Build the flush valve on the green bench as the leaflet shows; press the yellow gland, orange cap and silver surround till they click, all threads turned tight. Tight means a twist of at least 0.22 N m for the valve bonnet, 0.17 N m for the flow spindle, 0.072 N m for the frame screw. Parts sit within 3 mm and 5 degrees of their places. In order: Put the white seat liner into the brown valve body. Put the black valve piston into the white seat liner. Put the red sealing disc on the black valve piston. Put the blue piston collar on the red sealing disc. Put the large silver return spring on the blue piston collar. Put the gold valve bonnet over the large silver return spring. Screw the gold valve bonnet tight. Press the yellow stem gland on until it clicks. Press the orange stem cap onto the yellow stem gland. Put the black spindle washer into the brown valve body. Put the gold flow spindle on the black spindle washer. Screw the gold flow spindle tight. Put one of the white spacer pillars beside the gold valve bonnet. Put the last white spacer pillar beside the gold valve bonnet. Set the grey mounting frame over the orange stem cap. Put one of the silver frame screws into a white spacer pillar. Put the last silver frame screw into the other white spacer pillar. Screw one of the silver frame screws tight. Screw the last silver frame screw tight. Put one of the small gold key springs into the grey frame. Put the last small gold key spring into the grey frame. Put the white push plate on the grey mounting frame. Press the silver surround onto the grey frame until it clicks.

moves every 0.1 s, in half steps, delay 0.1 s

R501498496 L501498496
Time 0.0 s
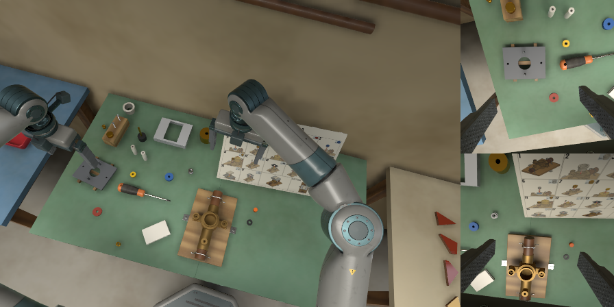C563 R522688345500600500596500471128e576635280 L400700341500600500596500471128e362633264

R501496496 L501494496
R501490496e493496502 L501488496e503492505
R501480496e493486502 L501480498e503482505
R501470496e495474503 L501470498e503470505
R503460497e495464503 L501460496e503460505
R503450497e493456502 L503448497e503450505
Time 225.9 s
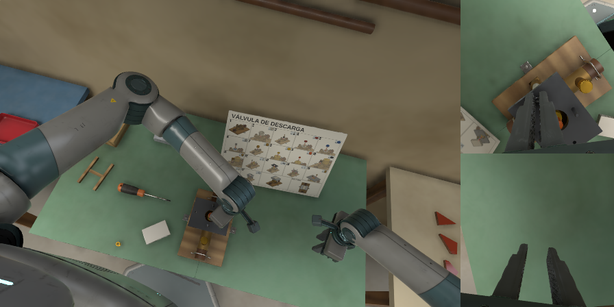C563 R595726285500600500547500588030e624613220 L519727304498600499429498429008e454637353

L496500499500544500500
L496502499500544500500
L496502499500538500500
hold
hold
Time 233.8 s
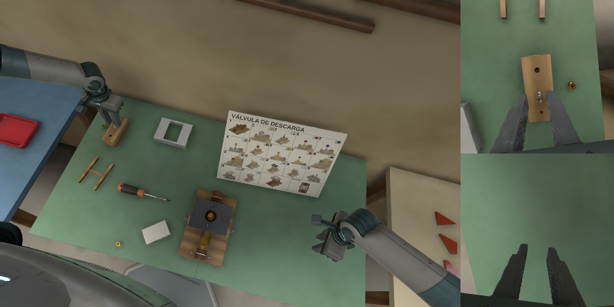C563 R594726285501600500547500588030e624613220 L408741398500600500404500526029e356619357

hold
hold
hold
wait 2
L500478498
L500456498
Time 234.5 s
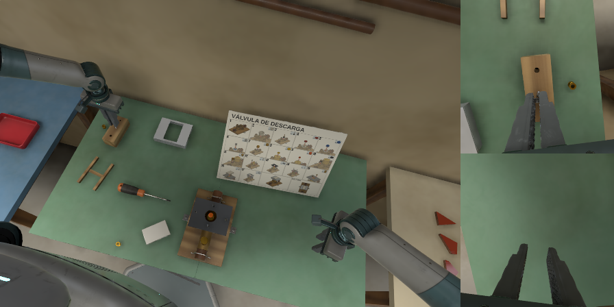C563 R595726285500600500547500588030e624613220 L408741398500600500404500526008e356619358

L500436498e482464494
L503430493500498500500e485460495
L521432475500492500500e489462496
L544440451500484500500e498464502
L569450427500478500500
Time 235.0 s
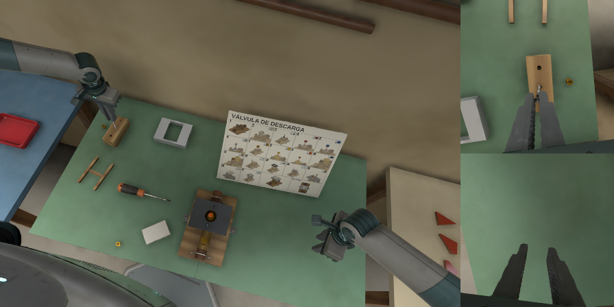C563 R594726285500600500547500588030e624612220 L410729397500600500403500524008e353613356

L586460409500472500500
L594464400498470500500
L598468398498468500500
L597470396498468500500
L599472395500468498500e562496529
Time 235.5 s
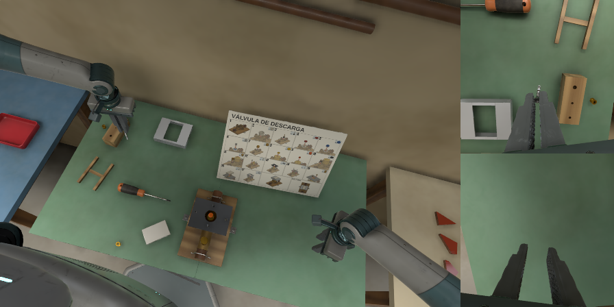C563 R595726285500600500547500588030e624613220 L427722379500600500400500505008e356609359

L599472395500468498500e566498530
L597470396500468498500
L597470394498468500500
L597470396498468500500
L597470396500468500500
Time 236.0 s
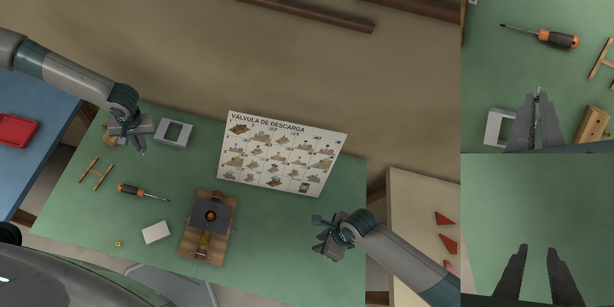C563 R595726285500600500547500588030e624612220 L447716359500600500401500483008e370609364

L600470397500468498500
L597470396500466498500e618514522
L597470396500466500500
L597470396500468500500
L597470396500468500500
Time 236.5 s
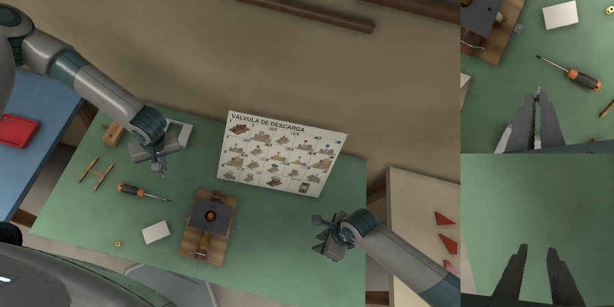C563 R595726285500600500547500588030e624613220 L467710338500600501408500461008e391612369

L597470396500468498500
L595472396498468498500
L592472399498468498500
L587474406500470498500e632512478
L569490425500476500500
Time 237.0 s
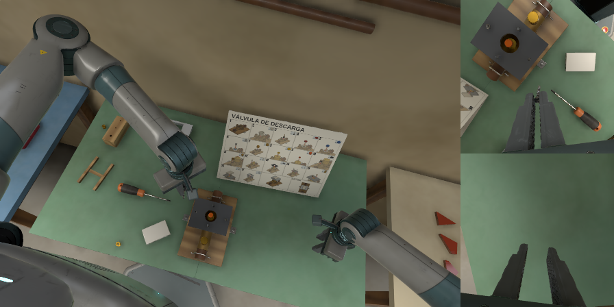C563 R595726285500600500547500588030e624613220 L486705318500600500418500442008e419616369

L547506446500484500500
L524512470
hold
hold
hold
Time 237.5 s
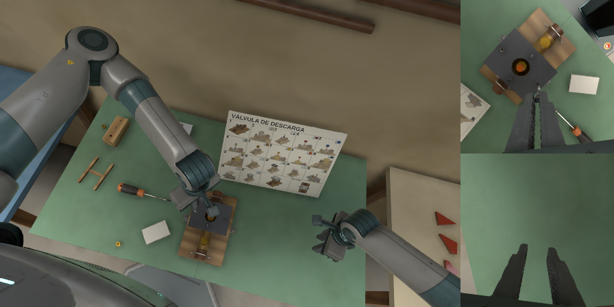C563 R595726285500600500547500588030e624612220 L494705309500600500424500435008e434619366

hold
hold
hold
L498502498505500495500
L496506499508500492500
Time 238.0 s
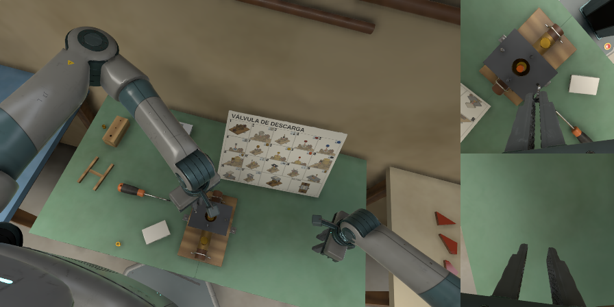C563 R595726285500600500547500588030e624612220 L494705309500600500424500435008e434619365

L496510499
L496510499505500495500
L497512497
L500512498
L498512498
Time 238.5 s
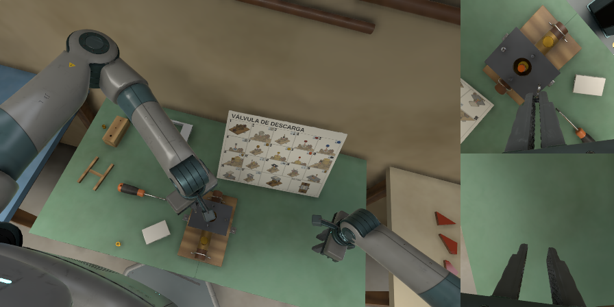C563 R595726285500600500547500588030e624612220 L494708309504600504424505435008e434620365

L498510498
L498510498
L498510498500502500500
L498508498500514500500
L498504498500526500500
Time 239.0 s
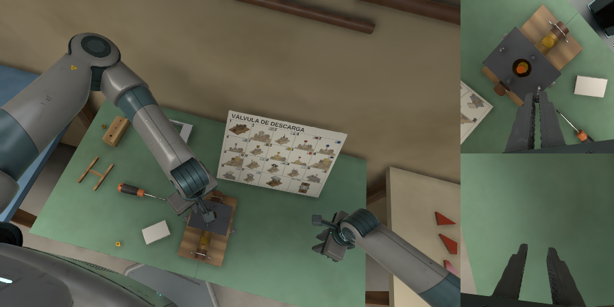C563 R595726285500600500547500588030e624612220 L494710309504600504424505435008e434622365

L496502499500536500500
L496502499500542500500
L498502498500544498500
L498500498500544498500
L498500498500544500500
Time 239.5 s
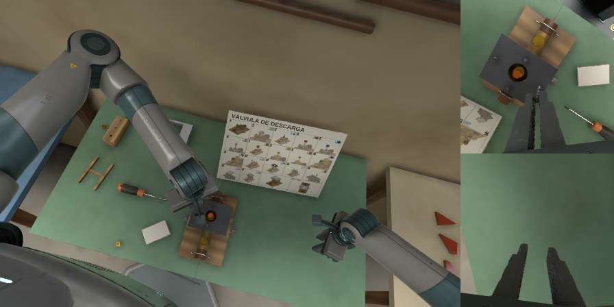C563 R595726285500600500547500588030e624612220 L494711309505600503410506457008e434621365

L498500498500544500500
L498502498500544500500
L498502498500542500500
L496504499500530500500
L496506499500518500500
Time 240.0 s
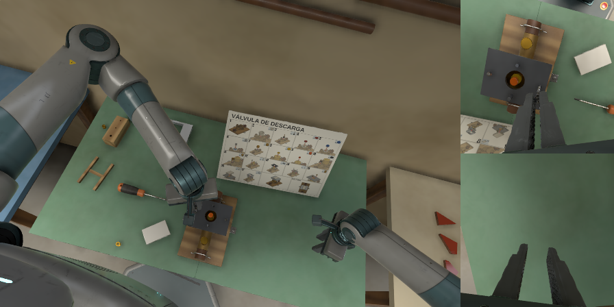C563 R595726285500600500547500588030e624612220 L494712309505600501401505485008e434617366

L498506498500520500500
L498504498500528500500
L498502498500538500500
L498502498500542500500e508478500
L498502498500544498500
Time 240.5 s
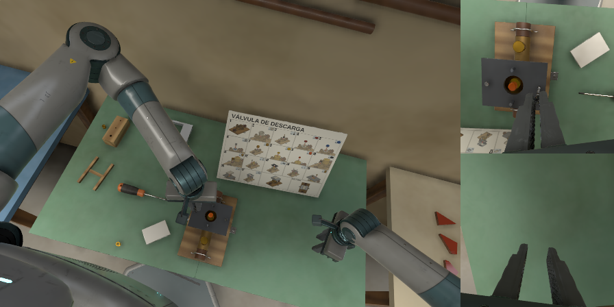C563 R595726285500600500547500588030e624612220 L494713309505600500400505504008e435616366

L498502498500544498500
L496500499500544500500
L496502499500542500500
L496504499500530500500
L498508498
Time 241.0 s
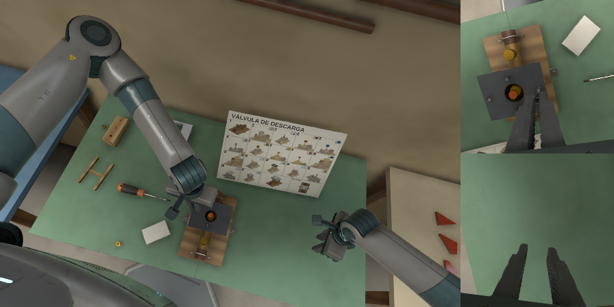C563 R595726285500600500547500588030e624612220 L494713309505600499406505533008e436612366

L498512498
L498514498
L498514498
L498514498
L498514498
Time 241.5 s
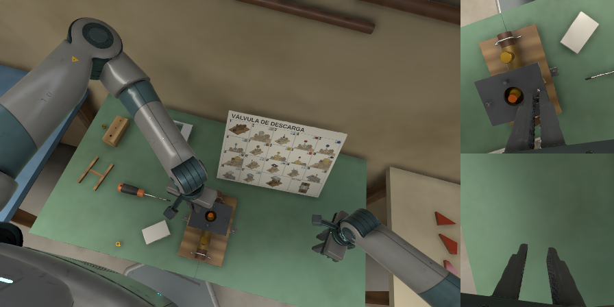C563 R595726285500600500547500588030e624612220 L494716309505600498408505538008e436613365

L498514498
L498514498
L498514498
L496514499
L496514499
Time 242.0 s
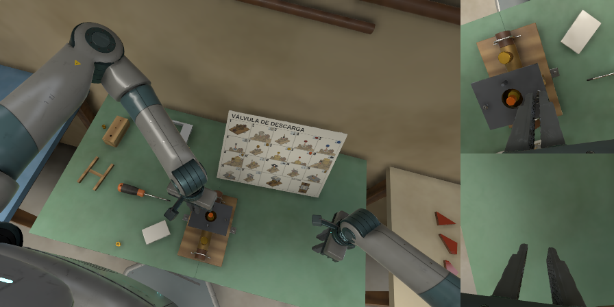C563 R595726285500600500547500588030e624612220 L494719309505600498408505538008e437616365

L498514498
L498514498
L498514498
L498514498
L498514498
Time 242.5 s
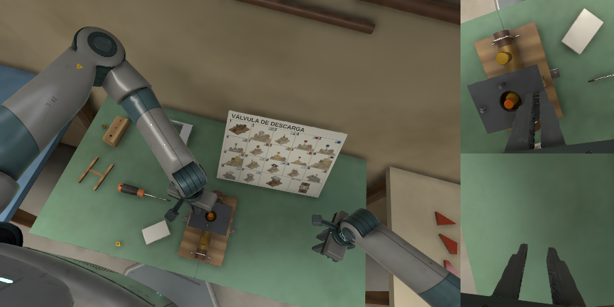C563 R595726285500600500547500588030e624612220 L494722309505600498408505538008e437618365

L498514498
L496514499
L498514498
L498514498
L498514498500502500500
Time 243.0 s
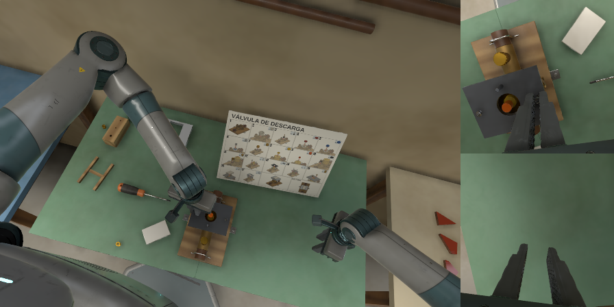C563 R595726285500600500547500588030e624612220 L494725309505600498408505538008e437621364

L498510498500514500500
L498506498500528500500
L498502498500538500500
L498502498500542500500
L498500498500542500500
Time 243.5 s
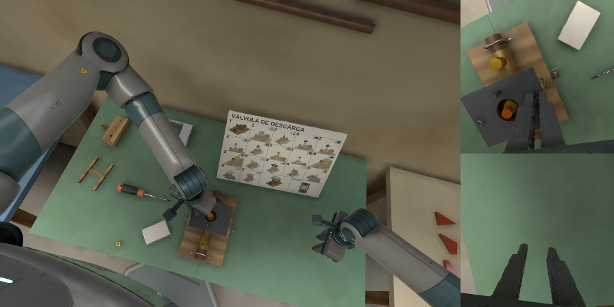C563 R595726285500600500547500588030e624612220 L494727309505600497414505551008e438621364

L498500498500544500500
L498500498500544498500
L498502498500544498500
L498500498500544498500
L497502497500542500500
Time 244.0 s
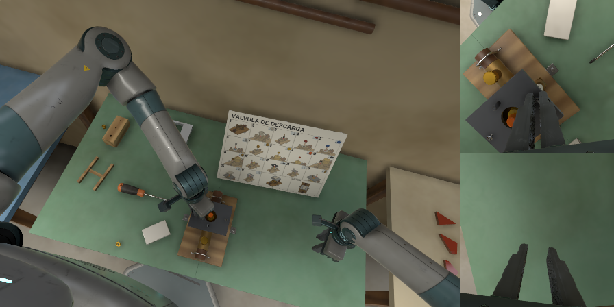C563 R595726285500600500547500588030e624612220 L494728309504600496433505574008e440617364

L498502498500530500500
hold
hold
hold
hold
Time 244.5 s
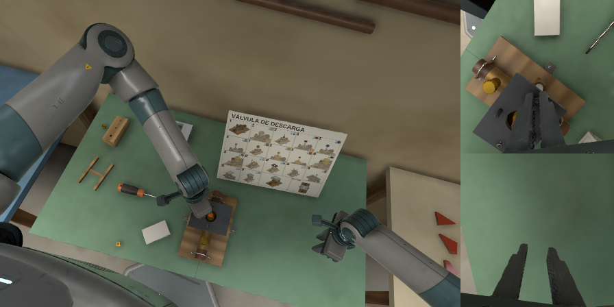C563 R595726285500600500547500588030e624612220 L494728309503600496446505584008e442614363

L498502498500516500500
L498502498500532500500
L498502498500546500500
L498502498500550498500
L498502498500552498500e507498496
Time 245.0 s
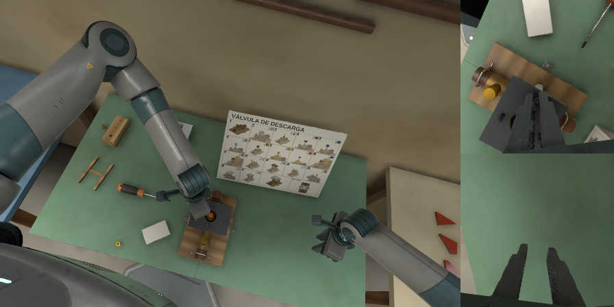C563 R595726285500600500547500588030e624612220 L494728309502600495461505592008e444612363

L498502498500552500510e500506500
L498502498500552500500
L498500498500552500500
L498498498500552498500
L498500498500552498500
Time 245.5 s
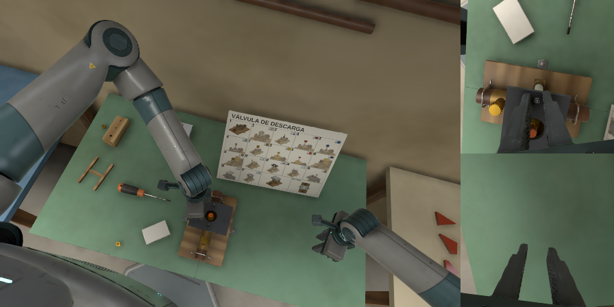C563 R595726285500600500547500588030e624612220 L494728309500600495496505600018e446611362

L498500498500552500500
L498498498500546500500
L498498498500520500500
L498498500500490500500
L498500500500468500500
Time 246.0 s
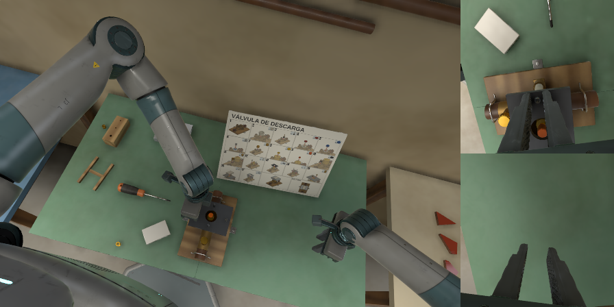C563 R595726285500600500547500588030e624612220 L494728309499600495524506597018e449608361

L498500498500456498500
L498498498500452498500
L498498498500450498500
L498498498500450500500
L498500498500450500500
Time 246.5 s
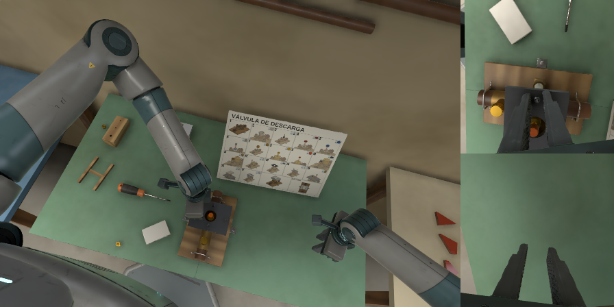C563 R595726285500600500547500588030e624612220 L494728309501600494494506600018e445611362

L498500498500452500500
L498500498500452498500
L498498498500450498500
L498498498500450498500
L498498498500450500500
